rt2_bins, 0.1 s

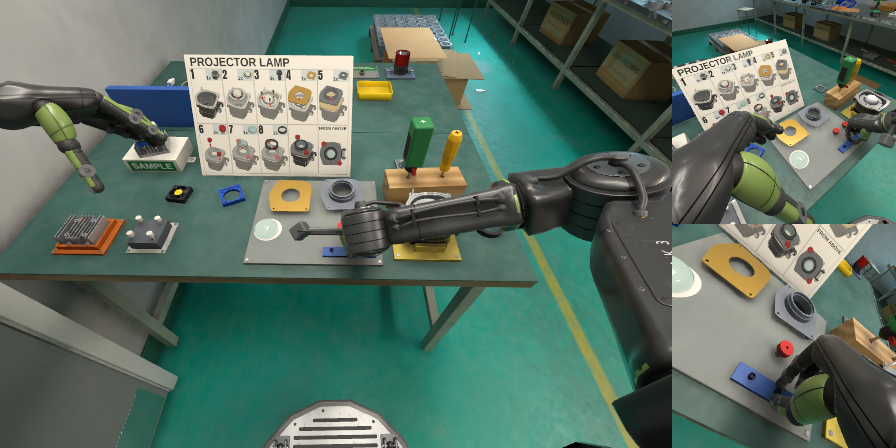R 463 -36 21, 0 0 -100, 100 -4 0, 0, tips 15 35 125, 16 57 126, 6 44 73, -10 40 65, -21 40 58. L 440 293 287, -21 -54 -82, -93 36 1, 96, tips 15 12 123, 21 -106 124, 4 -106 125, -13 -107 122, -28 -104 102. Base. Head -1 51. Camera 99 1 553, 63 -1 -78, -2 -100 0

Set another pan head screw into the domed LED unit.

0 128 127 134 128 128 128 255 128 128 128 128 128 128 128 128 128 128 128 128 128 128 128 128 128 128 128 128 128 0 128 128 128 128 128 128 128 128 128 128 128 128 128 128 128 128 128 128 128 128
